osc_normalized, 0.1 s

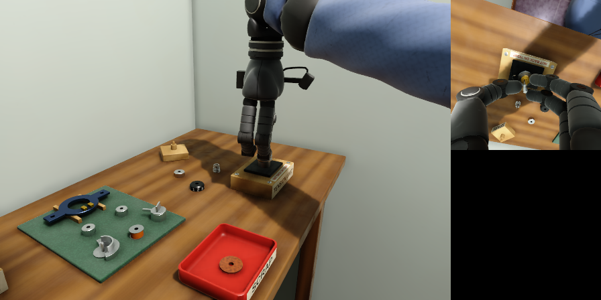R 794 -61 64, 1 0 -100, -80 60 0, 9, tips 0 -18 159, 15 15 161, -15 11 159. Base. Camera 287 188 289, 88 -31 -37, -33 -94 1

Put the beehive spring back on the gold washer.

[-0.001, 0.002, 0.039, 0.002, 0.002, 0.010, 0.58, 0.000, -0.043, 0.001, 0.000, 0.047, -0.003, 0.000, 0.057, 0.003, 0.000, 0.000, 0.000]
